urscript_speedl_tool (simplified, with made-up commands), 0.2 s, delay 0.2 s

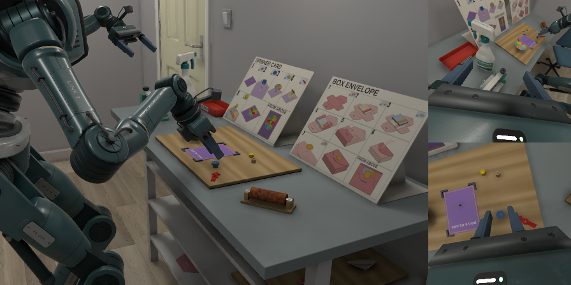R 5 399 1065, 51 83 24, 43 0 -90, 35. L -255 215 1592, 72 54 -44, -54 3 -84, 110. Base. Camera 456, 0 33 94, 100 -1 0

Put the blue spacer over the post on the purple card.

right: speedl(in_tool([-0.006, 0.001, 0.011, 0.00, 0.00, 0.00]), a=5)
right: rq_move(175)
left: speedl(in_tool([0.000, 0.000, 0.000, 0.00, 0.00, 0.00]), a=5)
left: rq_move(0)
set_base([0.000, 0.000, 0.00])
